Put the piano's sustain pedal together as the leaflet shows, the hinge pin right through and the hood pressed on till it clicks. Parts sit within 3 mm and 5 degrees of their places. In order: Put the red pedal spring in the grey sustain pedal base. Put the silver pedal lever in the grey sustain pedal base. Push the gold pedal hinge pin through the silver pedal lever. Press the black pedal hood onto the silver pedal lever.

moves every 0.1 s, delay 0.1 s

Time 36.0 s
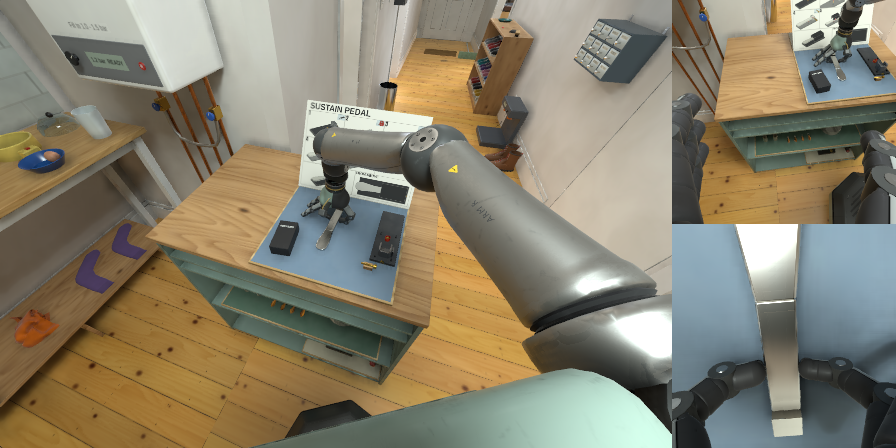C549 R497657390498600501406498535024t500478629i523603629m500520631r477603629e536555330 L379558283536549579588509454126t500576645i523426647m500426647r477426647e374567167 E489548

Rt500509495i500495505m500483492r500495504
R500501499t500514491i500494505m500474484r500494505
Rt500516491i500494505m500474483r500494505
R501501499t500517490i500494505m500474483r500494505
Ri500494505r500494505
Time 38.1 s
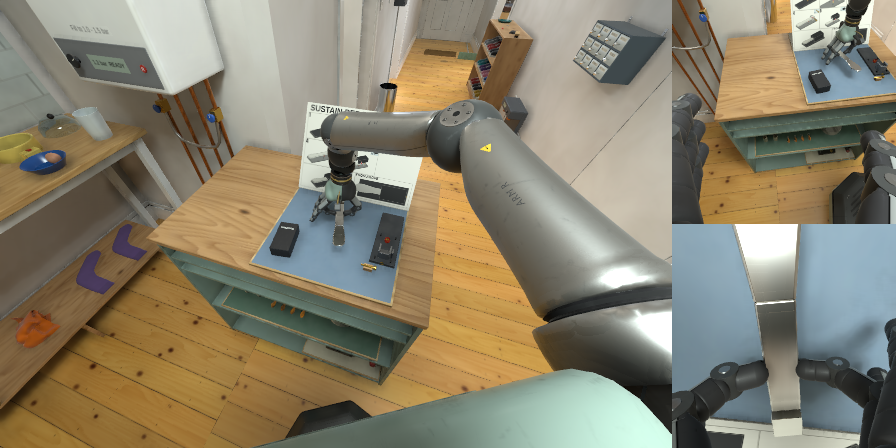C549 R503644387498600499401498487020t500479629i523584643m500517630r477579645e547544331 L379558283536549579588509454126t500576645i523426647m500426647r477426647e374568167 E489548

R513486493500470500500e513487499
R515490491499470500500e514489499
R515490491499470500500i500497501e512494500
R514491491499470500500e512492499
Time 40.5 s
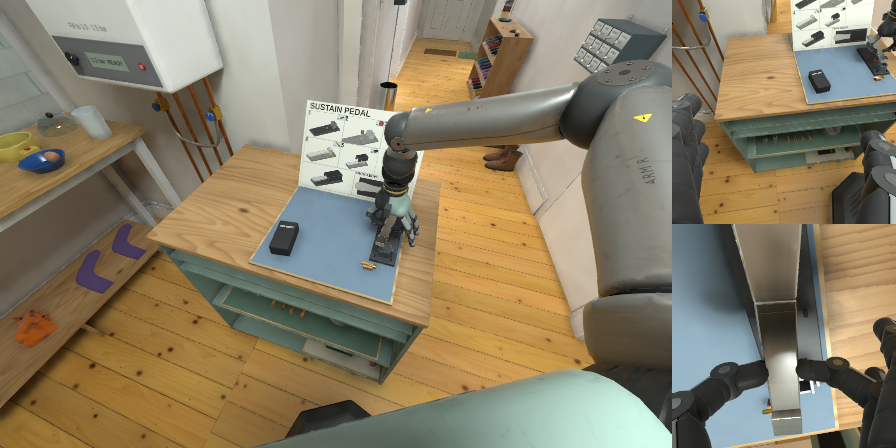C549 R537642367504600498593496463020t500479629i523578645m500517630r477578645e585536325 L379558283536549579588509454126t500576645i523426647m500426647r477426647e374567167 E489548

R504507497500493500500
hold
hold
R501498499
hold
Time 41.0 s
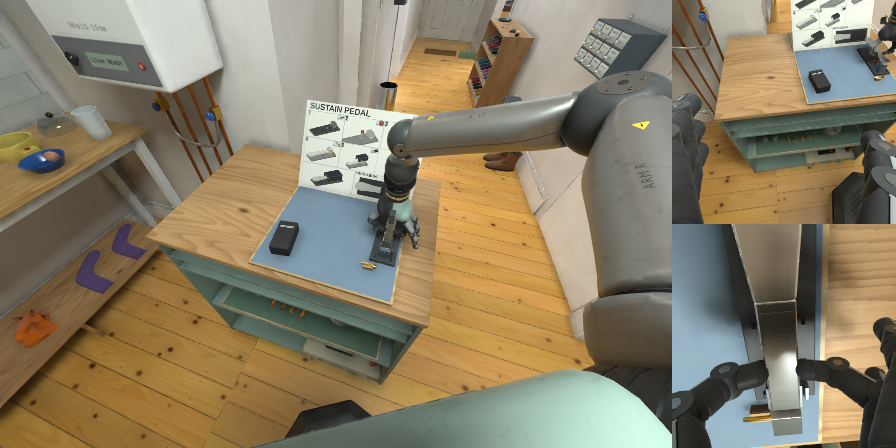C549 R538644366504600498595496469020t500479629i523578645m500517630r477578645e585537325 L379558283536549579588509454126t500576645i523426647m500426647r477426647e374567167 E489548

hold
hold
R500498500
hold
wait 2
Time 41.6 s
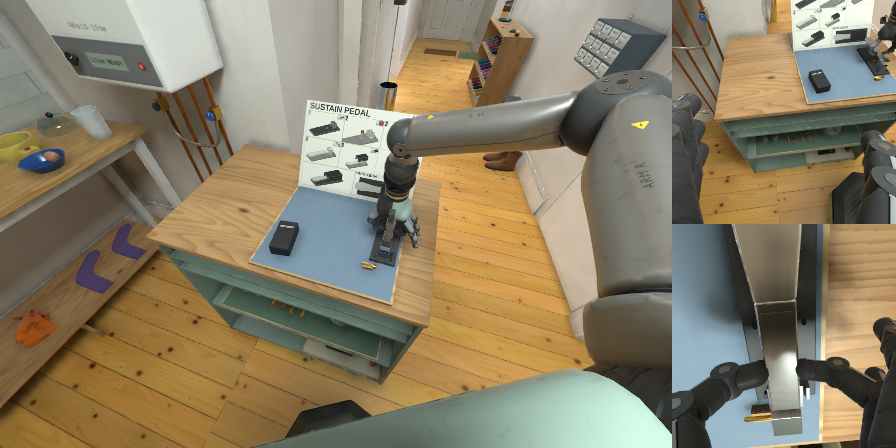C549 R538644367504600498595496469020t500479629i523578645m500517630r477578645e585537325 L379558283536549579588509454126t500576645i523426647m500426647r477426647e374567167 E489548

R502500501499500501500t500516491m500473480
R503502504498500501500
R504504504497500501500
R503504503
R502504501499500501500
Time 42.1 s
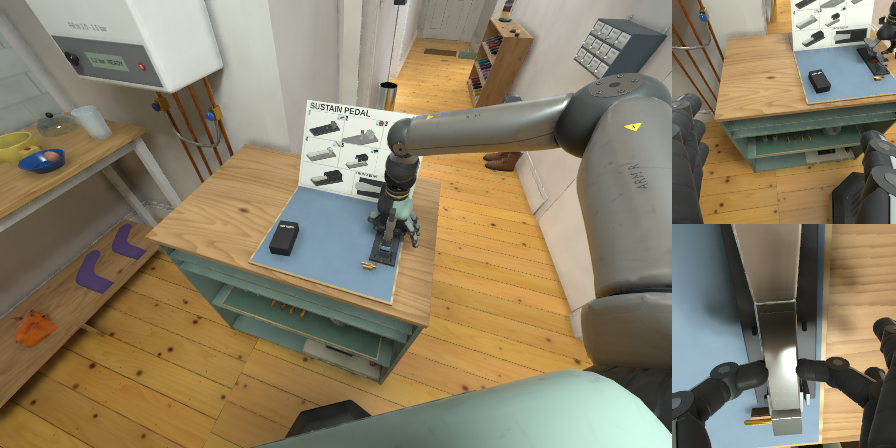C549 R539646368503600495595496469020t500479629i523578645m500516630r477578645e584538326 L379558283536549579588509454126t500576645i523426647m500426647r477426647e374567167 E489548

R501505500
R501506499
R501506498
R501505498
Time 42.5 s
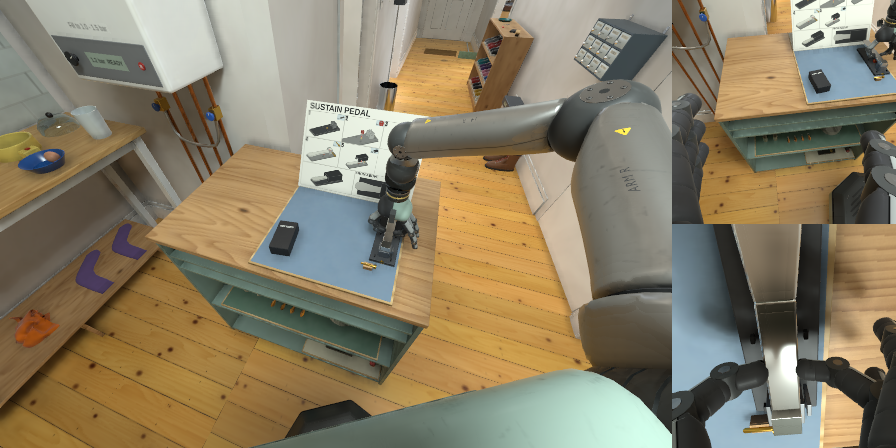C549 R539648368502600494595496469020t500479629i523578645m500516630r477578645e584540327 L379558283536549579588509454126t500576645i523426647m500426647r477426647e374567167 E489548

R501504498
hold
hold
hold
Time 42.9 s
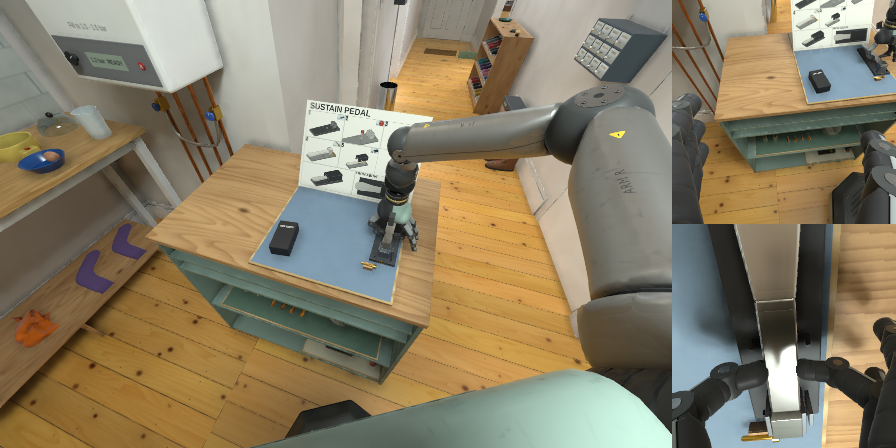C549 R539650368502600494595496469020t500479629i523578645m500516630r477578645e584541327 L379558283536549579588509454126t500576645i523426647m500426647r477426647e374567167 E489548

R500499498501500499500
R500499498502501498500
R500499498502501499500
R500499497502500499500
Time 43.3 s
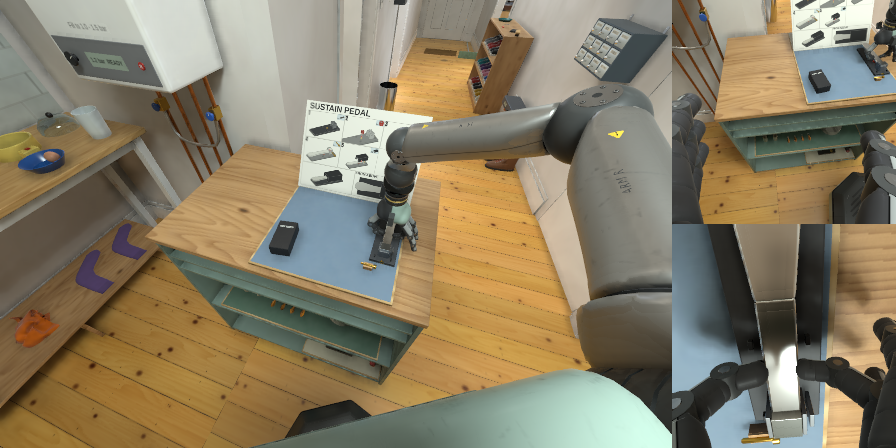C549 R539650368504600496595495468020t500479629i523578645m500516630r477578645e583541327 L379558283536549579588509454126t500576645i523426647m500426647r477426647e374567167 E489548

R501500497
hold
hold
R501498499
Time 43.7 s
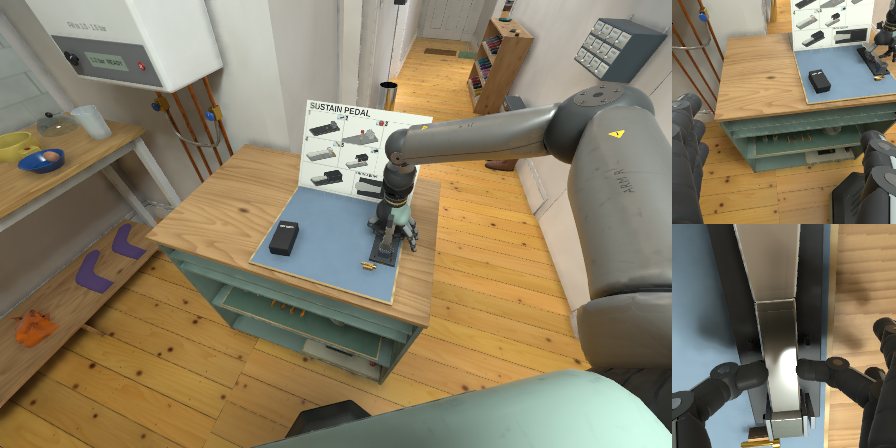C549 R539651368504600497595495468020t500479629i523578645m500516630r477578645e583541327 L379558283536549579588509454126t500576645i523426647m500426647r477426647e374567167 E489548

hold
hold
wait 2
R501500499t500510495m500483490
Rt500501500m500498500
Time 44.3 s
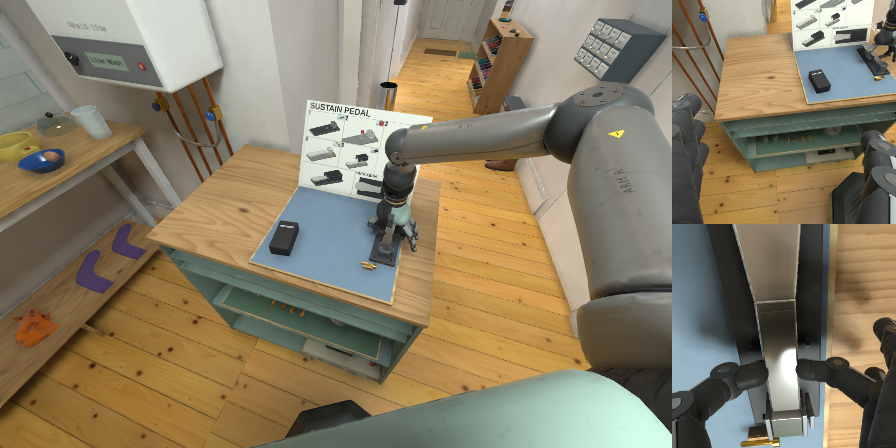C549 R539651368504600497595495468020t500479629i523578645m500516630r477578645e583541327 L379558283536549579588509454126t500576645i523426647m500426647r477426647e374567167 E489548

R501499499t500499500m500500501
Rt500499500m500501500
Rt500499499
Rt500499500m500500499
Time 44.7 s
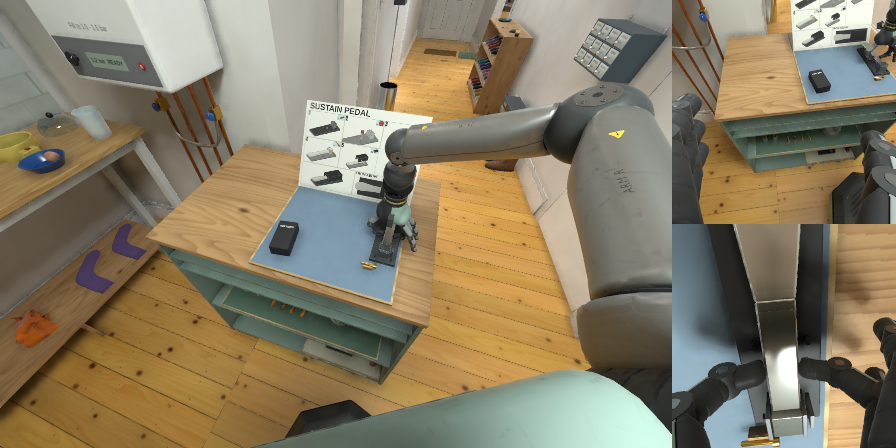C549 R539650368504600497595495468024t500477629i523578645m500519631r477578645e583541327 L379558283536549579588509454126t500576645i523426647m500426647r477426647e374567167 E489548

Rt500495500m500504499
Rt500493500i500511494m500508499r500512494
Rt500494500i500514492r500516491
Rt500498500i500518490m500504500r500518488
Rt500501500i500514490r500514490
Ri500510493r500510492
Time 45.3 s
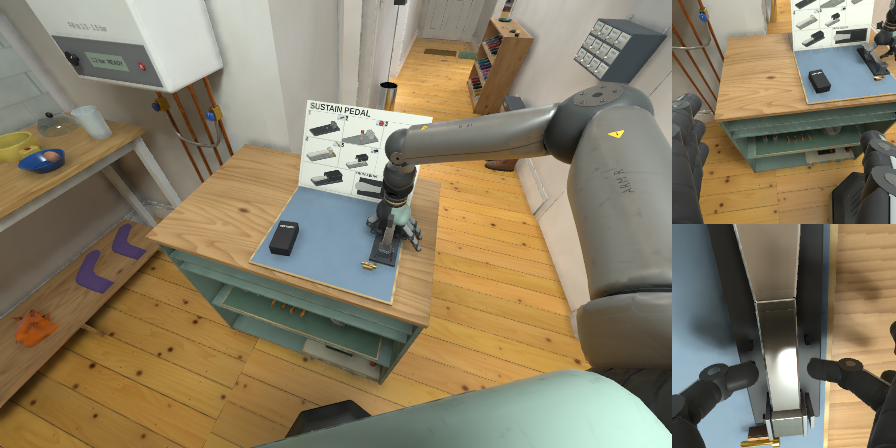C549 R539650368504600497595495468036t500472629i523597634m500526630r477596635e583541327 L379558283536549579588509454126t500576645i523426647m500426647r477426647e374567167 E489548

R501496499i500505496
R500489499r500502498
R500482497i500504497r500503497
R499476495
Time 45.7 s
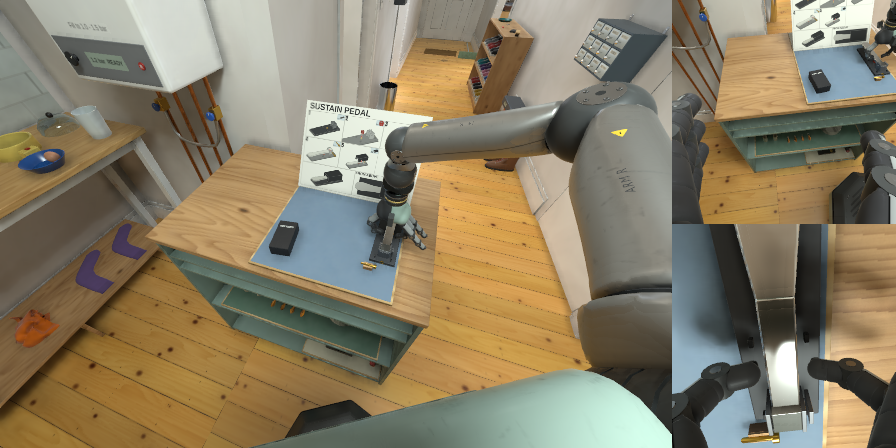C549 R538646368504600497595495468035t500473629i523601631m500525630r477599632e584538326 L379558283536549579588509454126t500576645i523426647m500426647r477426647e374567167 E489548

R498474493
R497476492
R498484492
R499492495
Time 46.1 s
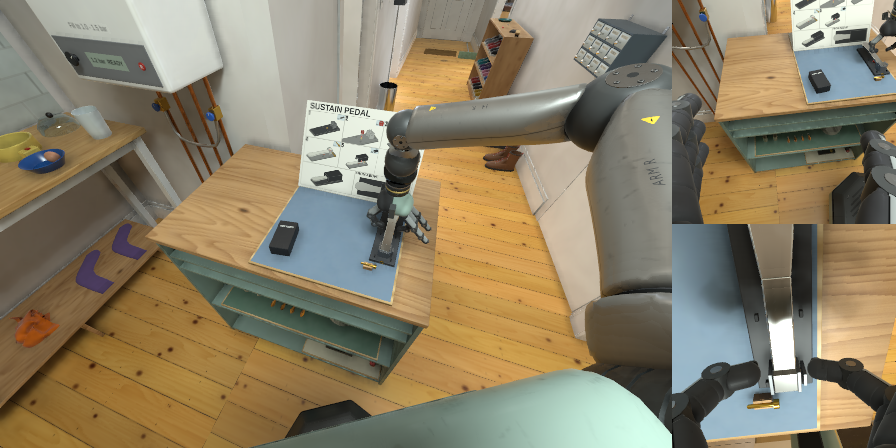C549 R537637366504600497595495468035t500473629i523602629m500525630r477600632e586533324 L379558283536549579588509454126t500576645i523426647m500426647r477426647e374567167 E489548

hold
hold
hold
Rt500499502m500501502
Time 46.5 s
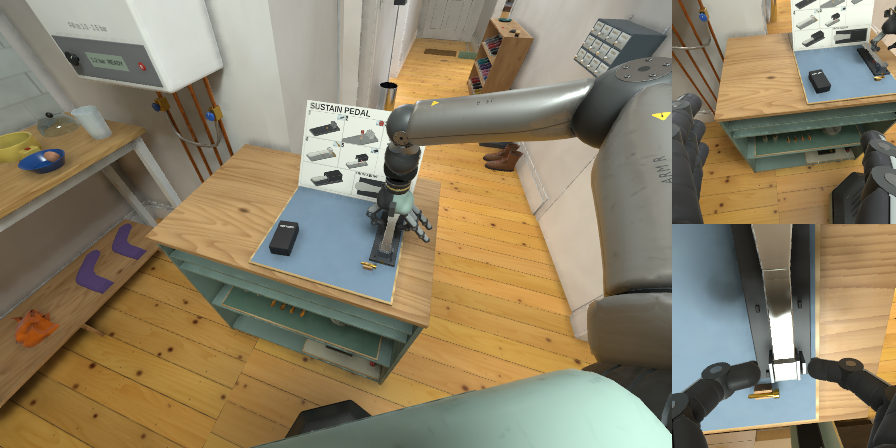C549 R537636365505600497595495468035t500473629i523602629m500525630r477600632e586533324 L379558283536549579588509454126t500576645i523426647m500426647r477426647e374567167 E489548

Rt500491510m500510510
Rt500475517m500528517
Rt500461515m500541514
Rt500463509m500537507
Rm500524500
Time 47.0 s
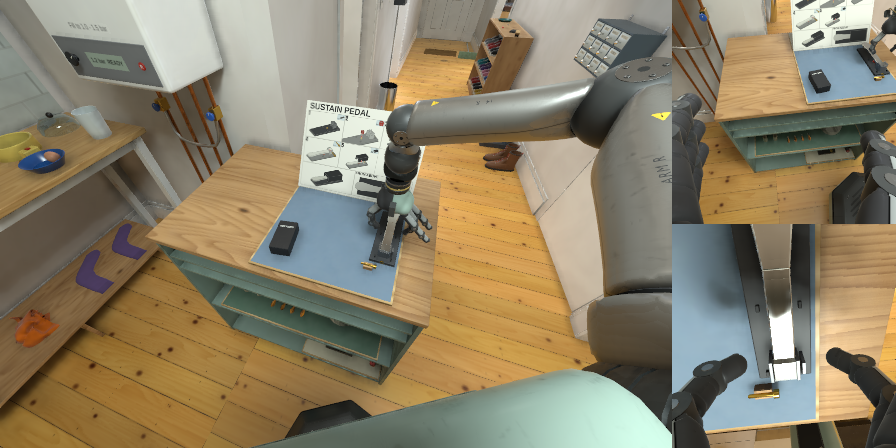C549 R537636365505600497595495468106t500440647i523602629m500564648r477600632e586533324 L379558283536549579588509454126t500576645i523426647m500426647r477426647e374567167 E489548

Rt500484498m500510499
hold
hold
R501495499t500502499m500497500r500503498
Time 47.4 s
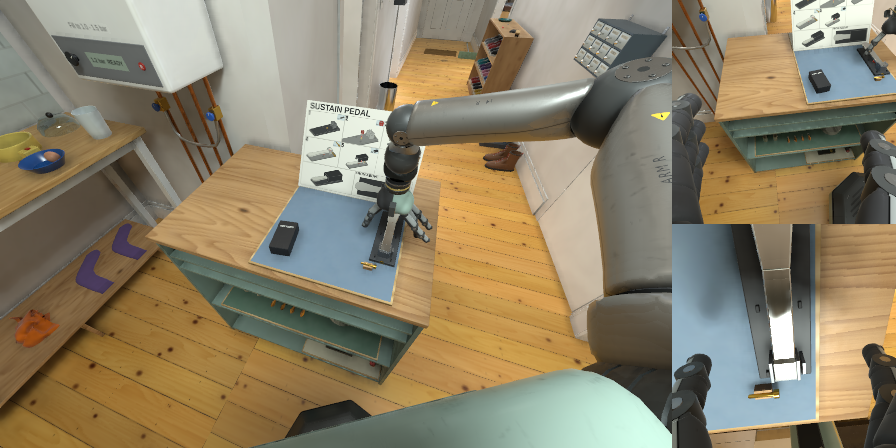C549 R537636365505600497595495468126t500426645i523602629m500574647r477600631e586533324 L379558283536549579588509454126t500576645i523426647m500426647r477426647e374567167 E489548

R501491498500498499500t500506500m500493500
R500489497500495499500t500510500m500490500
R499489495500493499500t500511500m500490500
R498489494500490499500t500509499m500490499
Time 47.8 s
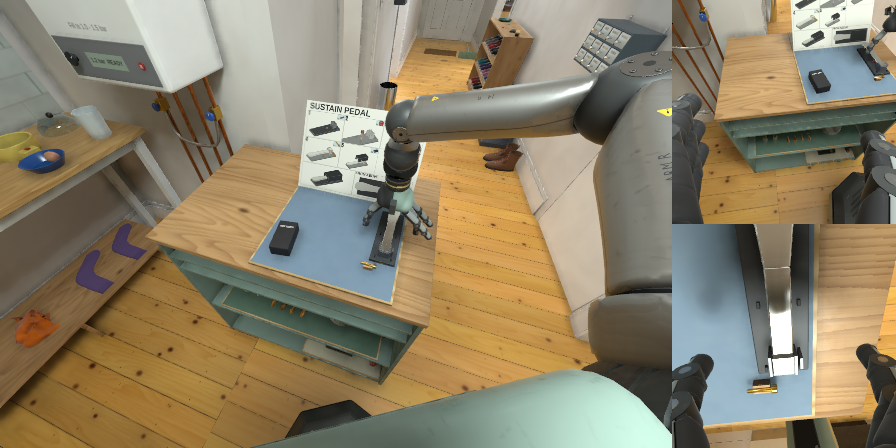C549 R536632364506600497596494474112t500434646i523602629m500564647r477602629e586530324 L379558283536549579588509454126t500576645i523426647m500426647r477426647e374567167 E489548

R497491493500487498500t500508499m500489499
R497493491500485498500t500506500m500489500
R497494491500484498500t500506500m500489500
R497496490500483498500t500506500m500489500
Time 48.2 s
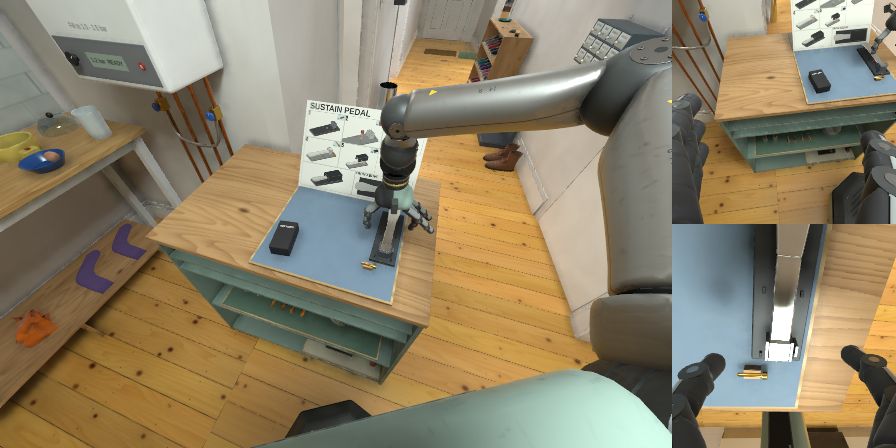C549 R535629361509600499599491493094t500441645i523602629m500553647r477603629e584527323 L379558283536549579588509454126t500576645i523426647m500426647r477426647e374567167 E489548

R497498490500483498500t500508500m500489500e492492500
R497499490500483497500t500508500m500488500
R496499491500483497500t500509500m500488500
R496500490500483498500t500509500m500488500
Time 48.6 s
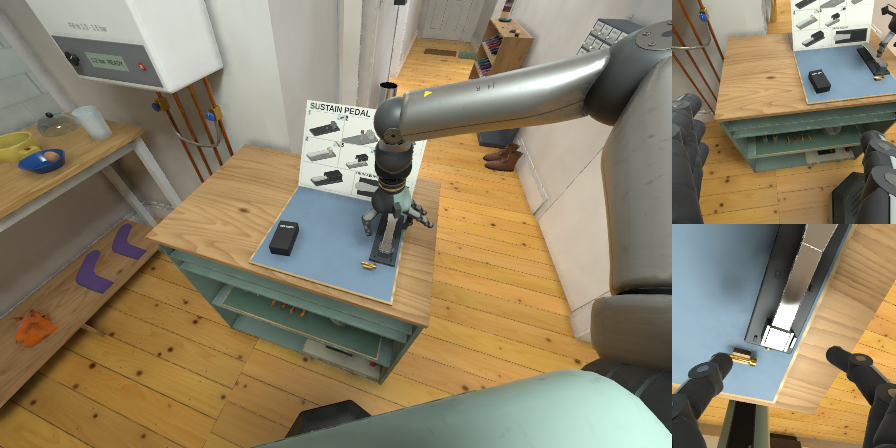C549 R533629357513599502597487522071t500450645i523602629m500538647r477603629e581524323 L379558283536549579588509454126t500576645i523426647m500426647r477426647e374567167 E489548

R497501490501483498500t500509500m500488500
R498502490501483498500t500509500m500488500
R497502491501483498500t500509500m500488500
R497503490501483498500t500509500m500493500
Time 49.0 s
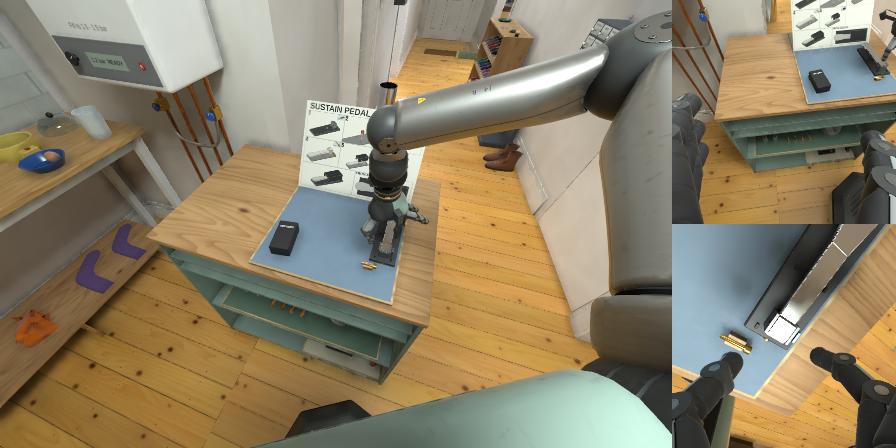C549 R531629353515599506588484544051t500458645i523602629m500526647r477603629e580523323 L379558283536549579588509454126t500576645i523426647m500426647r477426647e374567167 E489548

R497504490501483498500t500510500m500495500
R497504490501483498500t500512500m500496500
R497505490502483499500t500512500
R497506490502483499500t500513500
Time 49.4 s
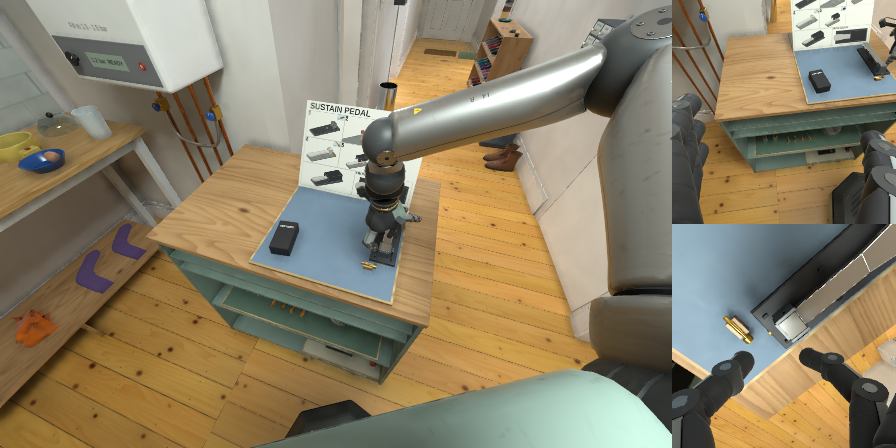C549 R529631349515598513571480567031t500470645i523602629m500519647r477603629e579522323 L379558283536549579588509454126t500576645i523426647m500426647r477426647e374567167 E489548

R497506490502484498500t500504498m500494498r500499501
R497508491502484499500t500512495i500496504m500481492r500496504e495499501
R497509491501483499500t500503500i500500499m500501500r500501500
R498509491501484499500t500504500i500499500m500498500r500500499
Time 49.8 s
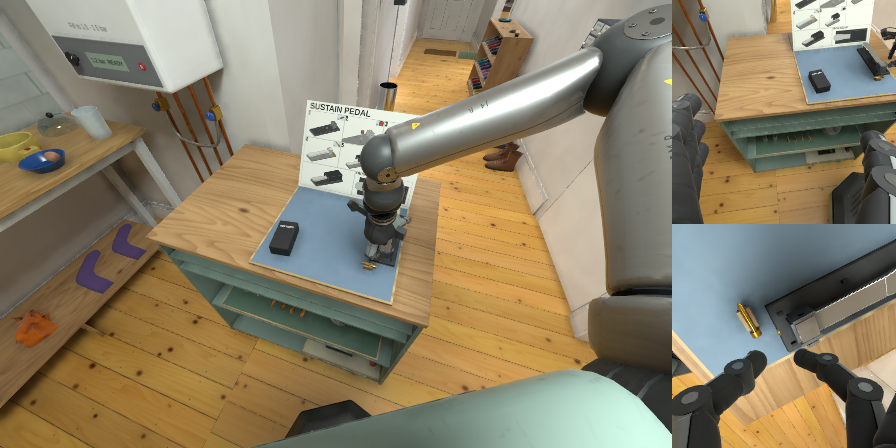C549 R528635346513597519554477581012t500479643i523601630m500509643r477601630e578522324 L379559283536549579588509454126t500576645i523426647m500426647r477426647e374567167 E489548

R498510491502487499500t500510497i500497502m500491496r500498501e502512504
R499511493502489500500t500500501i500502499m500506502r500502498e505517504
R499512495501490500500i500501499r500502498e504515504
R500511496501493500500i500503498r500502498
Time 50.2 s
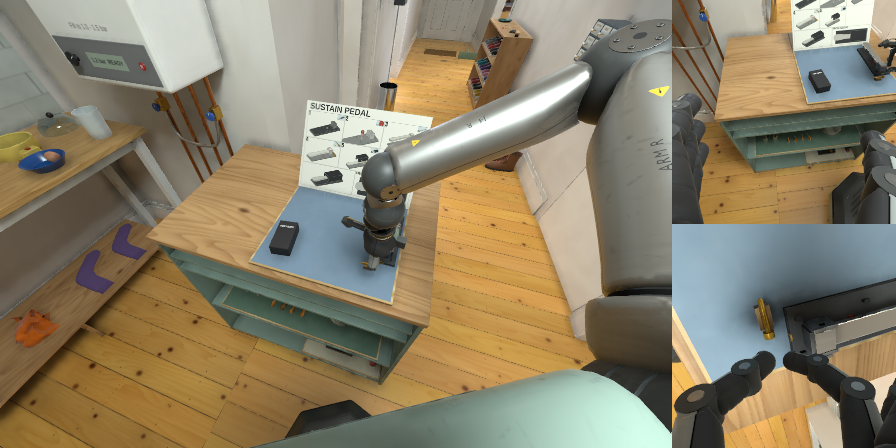C549 R526640343510597524535475590012t500483644i523602630m500512645r477599633e579527325 L379558283536549579588509454126t500576645i523426647m500426647r477426647e374567167 E489548

R500510496501495500500i500501499r500503498
R500508497r500503498
R501506498500499500500
R501503499r500503497
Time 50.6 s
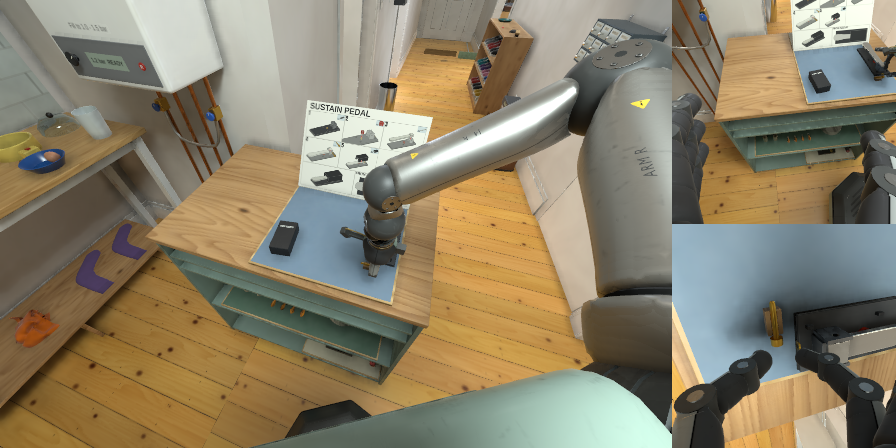C549 R526644342509597525531474592019t500481645i523602629m500517646r477600632e579530326 L379559283536549579588509454126t500576645i523426647m500426647r477426647e374567167 E489548

R501501500r500503497
hold
hold
R501505500500499500500
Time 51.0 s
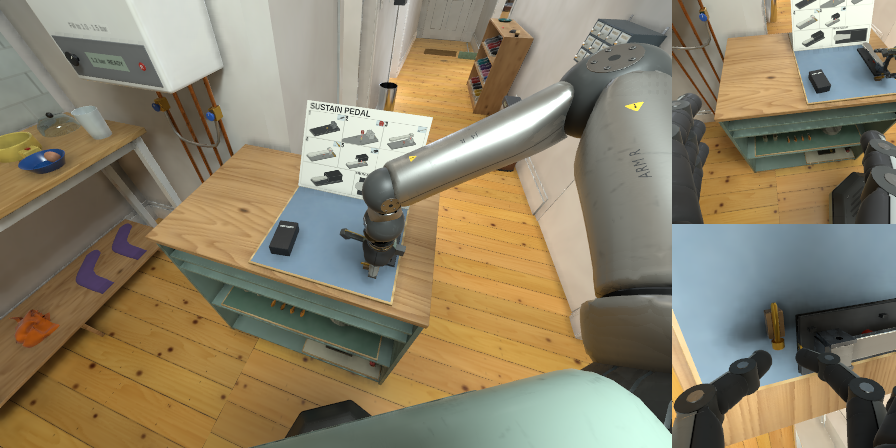C549 R526644342509597525531474592019t500481645i523602629m500518646r477600632e578530326 L379558283536549579588509454126t500576645i523426647m500426647r477426647e374567167 E489548

R502512500
R502514500500499500500
R501511501
R501509500
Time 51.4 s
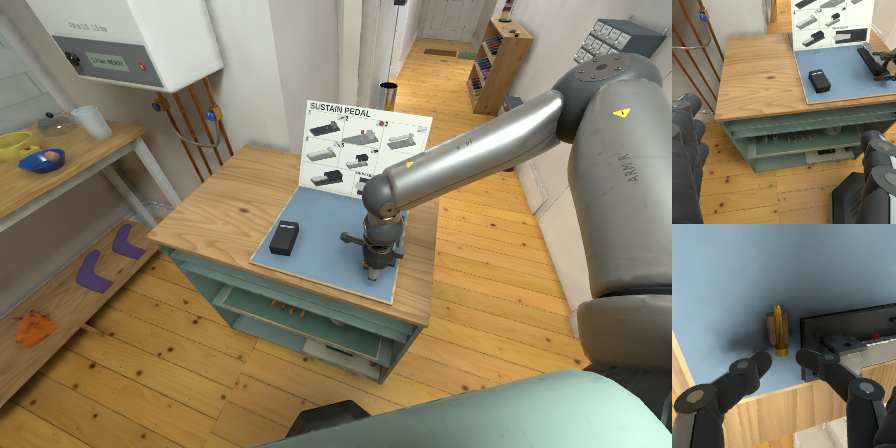C549 R526650342509597525529474592019t500481645i523602629m500518646r477600632e577534327 L379558283536549579588509454126t500576645i523426647m500426647r477426647e374567167 E489548

R501506499
R501503499
hold
R502501500
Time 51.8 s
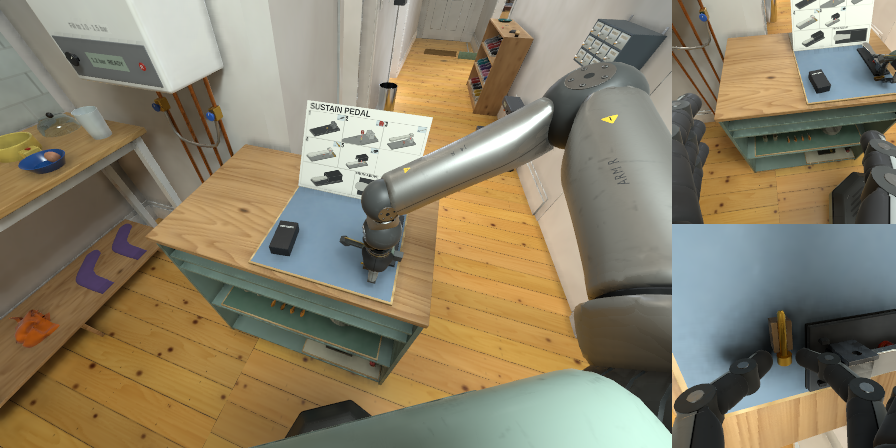C549 R526651342508597525529474592018t500482644i523602629m500518646r477600632e577535328 L379558283536549579588509454126t500576645i523426647m500426647r477426647e374567168 E489548

Rt500498501
hold
Rt500497501
R502501501t500499501m500499500r500503497
Rt500503501m500495500
hold
Rt500504500m500495500
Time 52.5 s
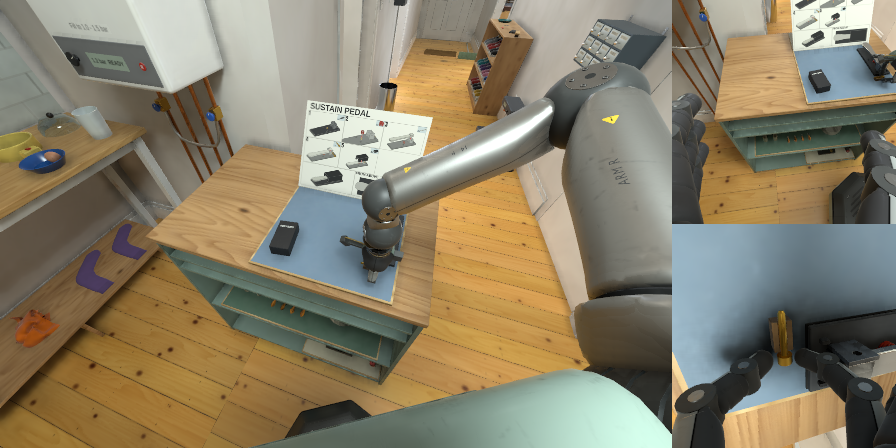C548 R526651342508597524529475592015t500482645i523602629m500515647r477599632e578535328 L379559283536549579588509454126t500576645i523426647m500426647r477426647e374567168 E489548

Rt500505500m500495500
Rt500505500m500501500
Rt500502500m500501500
Rt500503499i500499501m500492497r500503498
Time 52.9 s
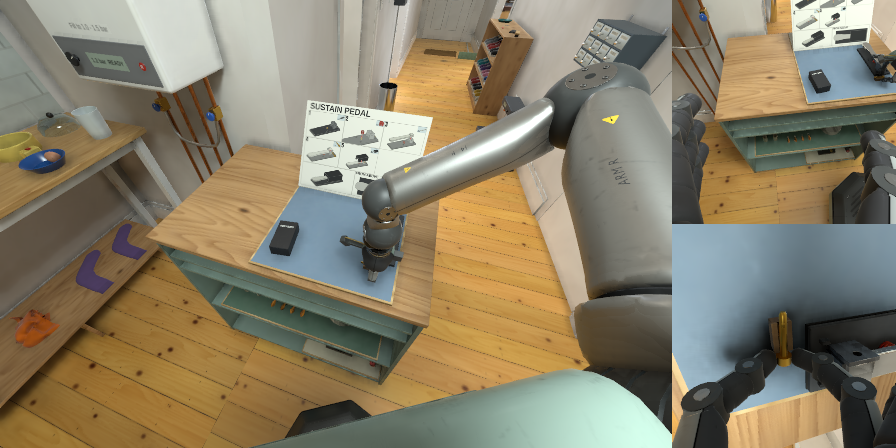C549 R526651343508597524529474592011t500486645i523602629m500514647r477599632e578535328 L379559283536549579588509454126t500576645i523426647m500426647r477426647e374567168 E489548

Rt500507497i500494505m500483493r500499500
Rt500511495m500478490r500496503
Ri500494505m500481491r500494505
Rt500512495i500494505r500494505
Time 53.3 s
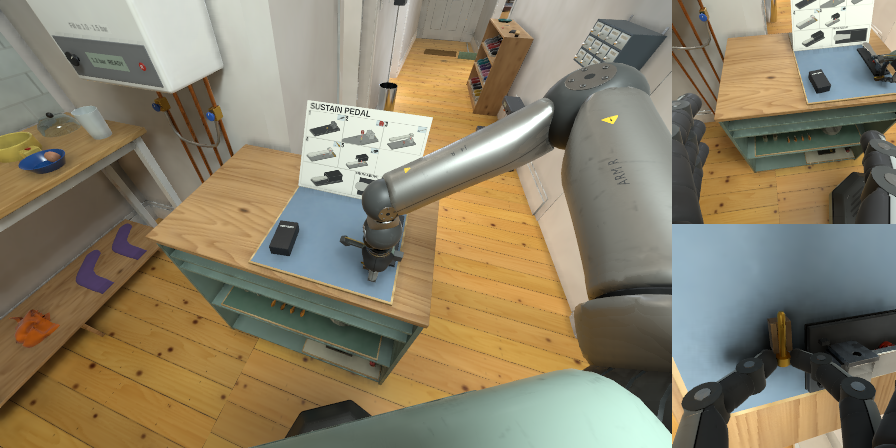C549 R526651343508597524529474592007t500486644i523597634m500511646r477597634e578535328 L379558283536549579588509454126t500576645i523426647m500426647r477426647e374567167 E489548

Ri500494505r500493505
Ri500493505r500494505
Ri500493504r500494504
Ri500496503r500494504
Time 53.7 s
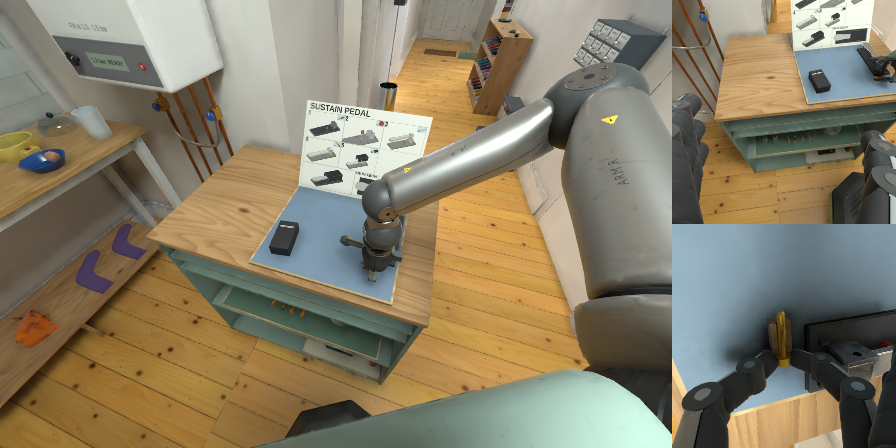C549 R526651343508597525529474592007t500486644i523589639m500511646r477589639e578535328 L379558283536549579588509454126t500576645i523426647m500426647r477426647e374567167 E489548

R501494500500502500500i500495503
R501487500500504501500i500494503
R499481502500510501500i500498501r500499500
R497478503499518501500i500498501
